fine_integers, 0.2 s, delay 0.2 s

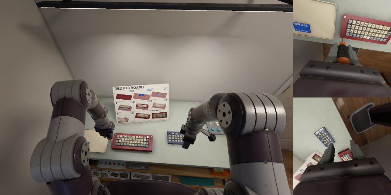R 358 -182 1111, -1 0 -100, -94 33 1, 50. L 406 261 1034, 0 0 -100, -3 -100 0, 30. Base. Head 4 45. Camera 24 6 1769, 70 4 -71, 6 -100 0
35757,-18213,111130,18155,-25568,-80,5038,40635,26105,103389,31410,-521,-30,3022,0,0,0,615,7934

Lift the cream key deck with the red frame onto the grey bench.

35722,-18237,111119,18161,-25576,-93,5038,40659,26105,103860,31413,98,-62,0,-12,-4,-1,615,7934
